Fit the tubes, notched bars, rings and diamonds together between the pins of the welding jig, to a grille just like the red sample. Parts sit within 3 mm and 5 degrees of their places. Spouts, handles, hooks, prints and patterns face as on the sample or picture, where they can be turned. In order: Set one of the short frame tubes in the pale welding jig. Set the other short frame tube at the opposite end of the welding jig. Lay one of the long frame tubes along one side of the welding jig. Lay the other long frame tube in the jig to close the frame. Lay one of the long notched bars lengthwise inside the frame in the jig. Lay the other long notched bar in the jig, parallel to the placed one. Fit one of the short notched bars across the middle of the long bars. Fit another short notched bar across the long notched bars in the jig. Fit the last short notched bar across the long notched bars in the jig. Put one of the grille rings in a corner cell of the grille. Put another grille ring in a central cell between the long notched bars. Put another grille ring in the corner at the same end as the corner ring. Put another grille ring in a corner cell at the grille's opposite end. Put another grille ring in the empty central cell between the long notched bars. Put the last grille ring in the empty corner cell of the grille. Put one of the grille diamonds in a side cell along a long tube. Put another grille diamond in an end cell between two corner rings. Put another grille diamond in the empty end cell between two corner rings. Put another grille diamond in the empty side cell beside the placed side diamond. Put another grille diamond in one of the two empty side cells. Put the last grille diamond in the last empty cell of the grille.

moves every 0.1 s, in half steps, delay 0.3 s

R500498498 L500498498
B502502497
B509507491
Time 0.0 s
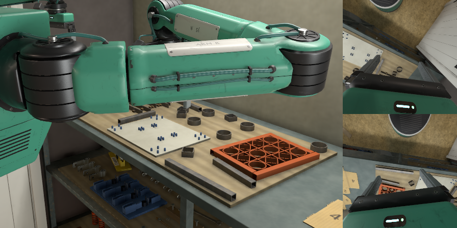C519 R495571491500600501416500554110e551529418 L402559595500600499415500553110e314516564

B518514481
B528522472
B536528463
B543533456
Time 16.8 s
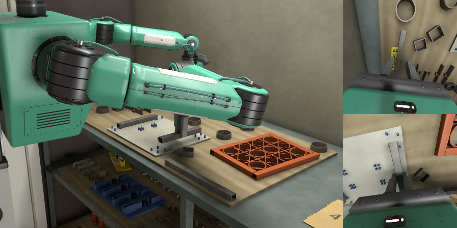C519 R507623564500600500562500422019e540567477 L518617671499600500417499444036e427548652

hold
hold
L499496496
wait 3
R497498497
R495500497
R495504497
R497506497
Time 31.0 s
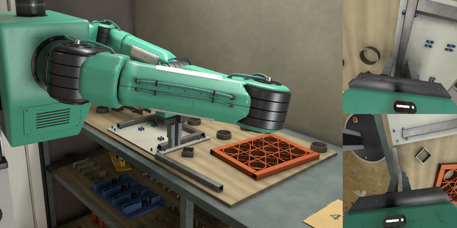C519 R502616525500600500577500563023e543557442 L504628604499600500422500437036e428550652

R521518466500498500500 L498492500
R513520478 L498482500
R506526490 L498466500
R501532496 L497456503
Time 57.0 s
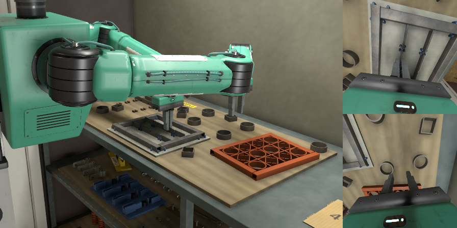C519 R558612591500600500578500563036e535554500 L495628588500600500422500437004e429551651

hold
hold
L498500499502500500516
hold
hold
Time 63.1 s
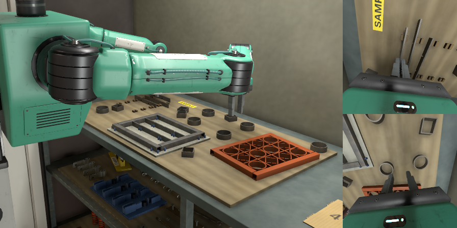C519 R558612591500600500578500563036e535553500 L484626692500600500422500437004e397550663

L500490498
hold
hold
hold
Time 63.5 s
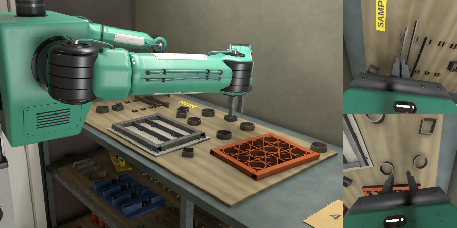C519 R558612591500600500578500563036e535553500 L484621692500600500422500437004e396548663

hold
L499494496
hold
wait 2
L498490482500494500500
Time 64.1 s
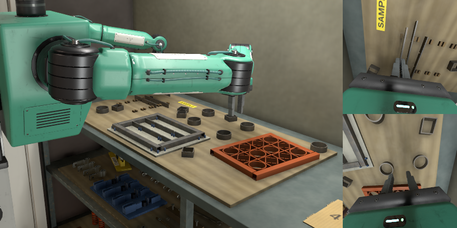C519 R558612591500600500578500563036e535553500 L484620692500600500422500437004e396548663

L499484463500486500500
L501482444500478500500e496488501
L501482430500472500500
L499484418500466500500
L499484412500462500500
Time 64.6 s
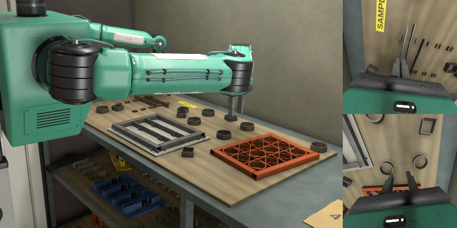C519 R558612591500600500578500563036e535553500 L483619689500600500425500434004e394547663

L499486410500462500500
L501486409500462500500
L501488409500462500500
L502490409500462500500e514492497
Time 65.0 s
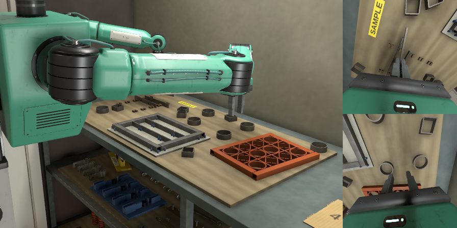C519 R558612591500600500578500563036e535554500 L484616673500600500443500418004e392545664

L501492409500462500500
L501492409498462500500
L501494409498460499500
L501498409500460500500
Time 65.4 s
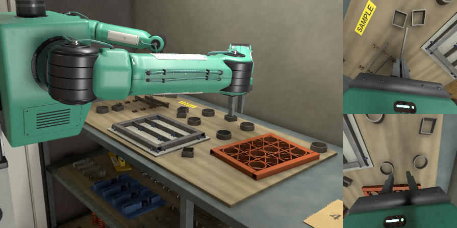C519 R558612591500600500578500563036e535554500 L484614657500600500464500407004e392544664

L501500409500462500500
L501500409500462500500
L501502409500462500500e539500492
L499504410500462500500e545500489
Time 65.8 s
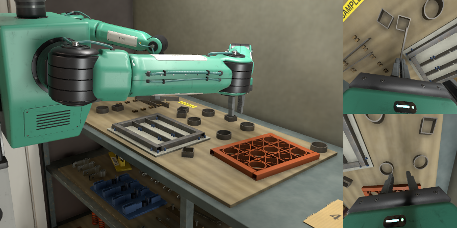C519 R557612591500600500578500563036e535554500 L484614636500600500495500400004e396543663

L501506409500462500500e547504489
L501508409498462500500e552510485
L501508411498462500500e553508483
L499510412500462498500
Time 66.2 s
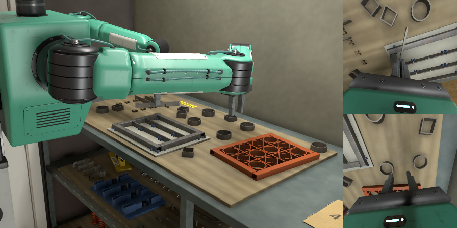C519 R558612591500600500578500563036e535553500 L484615617500600500522500403004e404543661

L499512420500466498500
L500510434500472500500
L501512452500478500500
L500512467500486500500
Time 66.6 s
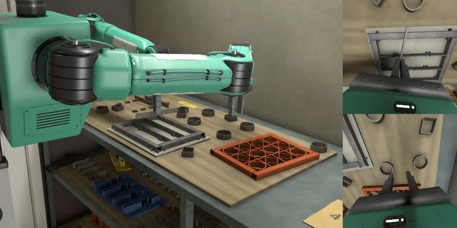C519 R558613591500600500578500563036e535554500 L485617599500600500548500412004e415545658

L498506482
L498500492500498500500
hold
hold
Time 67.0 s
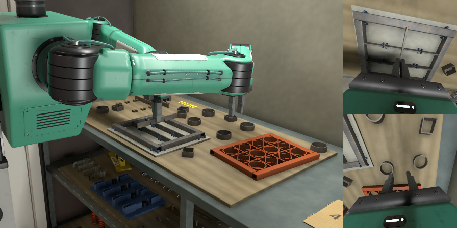C519 R558612591500600500578500563036e535554500 L485620589500600500562500422004e422548655

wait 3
L498500500
hold
L500498498
hold
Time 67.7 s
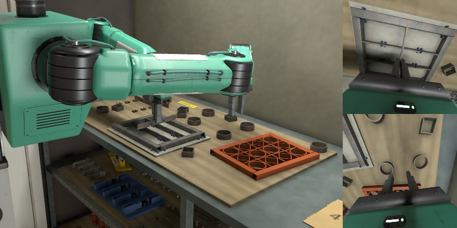C519 R558612591500600500578500563036e535554500 L485620588500600500563500422004e423548654

hold
hold
L499500496
L499504496
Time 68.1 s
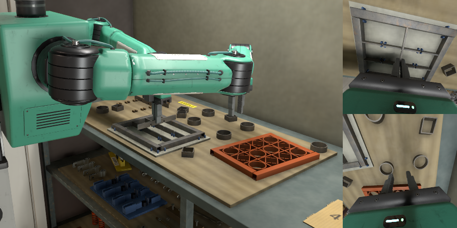C519 R558612591500600500578500563036e535554500 L485621588500600500563500422004e423548655

L500508498
L500508498
L500508498
L500508498
L500508498
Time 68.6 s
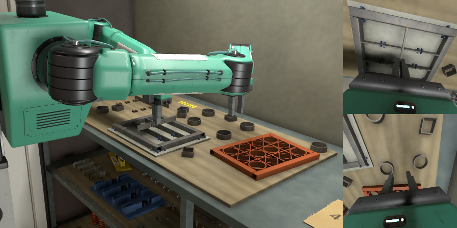C519 R558612591500600500578500563036e535554500 L485622588500600500563500422004e423549654

L500508498
L498508499
L498510499
L500510498
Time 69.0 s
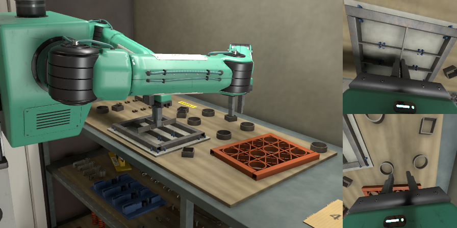C519 R558612591500600500578500563036e535554500 L485624588500600500563500422004e423550654

L499508496
L499508496
L500508498
L500506498
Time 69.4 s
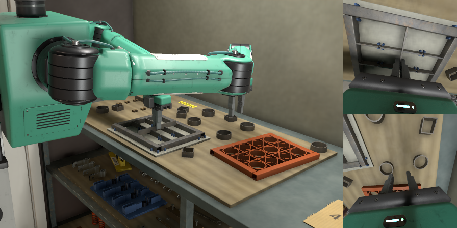C519 R558612591500600500578500563036e535554500 L485627588500600500563500422004e423551654

hold
hold
hold
L500498498500500500516
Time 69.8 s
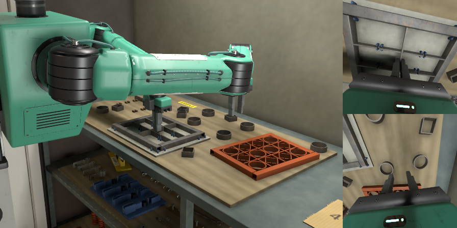C519 R558612591500600500578500563036e535554500 L485629588500600500563500422004e423553654

hold
hold
hold
L498494499
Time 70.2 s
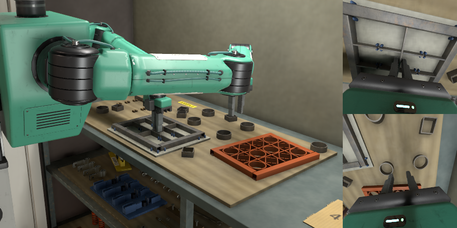C519 R558612591500600500578500563036e535554500 L485629588500600500563500422019e424553654

L497488497
L497474497
L500460498e500474502
L499458506500504500500
L498468519500510500500
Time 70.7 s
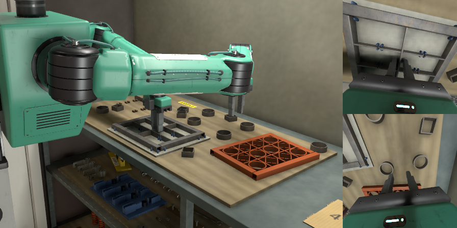C519 R558612591500600500578500563036e535554500 L485628588500600500563500422020e423552654

L498478535500518500500
L498482552500524500500
L497484564500530500500
L497484573502536500500
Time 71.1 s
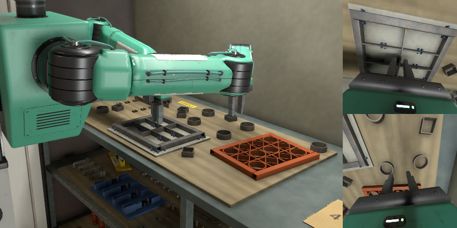C519 R558612591500600500578500563036e535554500 L485621589500600500560500420020e422547655

L496484575502538500500
L496484577500538500500
L496486577500538500500
L498488577502538501500e464490511
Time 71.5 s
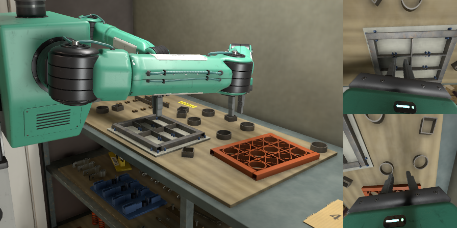C519 R558612591500600500578500563036e535554500 L485617602500600500542500409020e413545659

L498490577502538501500e469490508
L498492577500538500500e469496508
Re498502507 L496494577500538500500e471500507
L498494575502538500500
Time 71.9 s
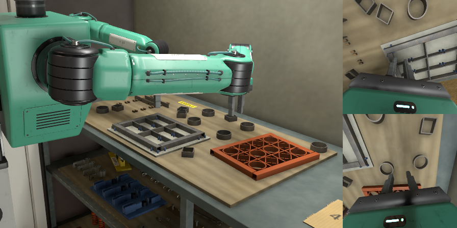C519 R558612591500600500578500563036e535553500 L484615619500600500515500401020e403544662

L498498575502538500500
L498498577500538500500
L496502577500538500500
L496504575502538500500
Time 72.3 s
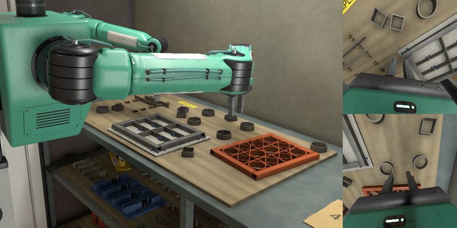C519 R557613591500600500578500563036e535553500 L484614636500600500488500401020e396543663

L496504575502538500500
L498504575502538500500
L500506576500538500500
L498508577500538500500
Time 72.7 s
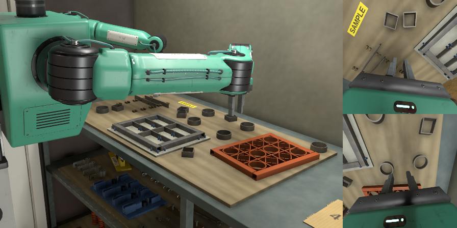C519 R558612591500600500578500563036e535553500 L483615652500600500461500408020e392544664

L499510570502536500500e512502499
L498512560502530500500
L499510546502524500500
L497512532502518501500
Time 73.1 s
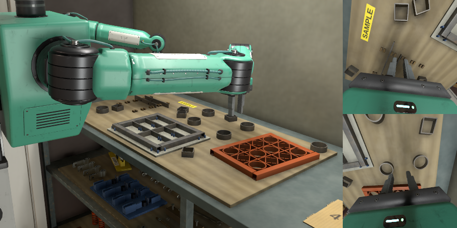C519 R558612591500600500578500563036e535553500 L483616669500600499438499422020e391545664

L498508517
L497504505500504500500
hold
hold
